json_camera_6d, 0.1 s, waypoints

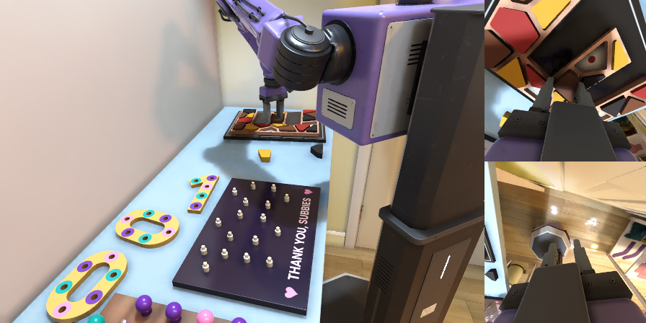R 576 -272 1098, 6 87 49, 99 -13 11, 33. L 120 -169 1158, 6 87 49, 88 -27 38, 45. Base. Camera 473, -6 -87 -49
{"right": {"position": [0.576, -0.272, 1.098], "rotation": [-0.161, -0.477, 0.864, 0.985, -0.130, 0.112], "gripper": 0.033}, "left": {"position": [0.120, -0.169, 1.158], "rotation": [-0.462, -0.411, 0.785, 0.885, -0.273, 0.378], "gripper": 0.045}, "base": [0.000, 0.000, 0.000]}

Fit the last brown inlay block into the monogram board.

{"right": {"position": [0.576, -0.272, 1.098], "rotation": [-0.161, -0.476, 0.864, 0.985, -0.125, 0.115], "gripper": 0.033}, "left": {"position": [0.120, -0.169, 1.158], "rotation": [-0.466, -0.414, 0.782, 0.883, -0.272, 0.382], "gripper": 0.035}, "base": [0.000, 0.000, -0.001]}
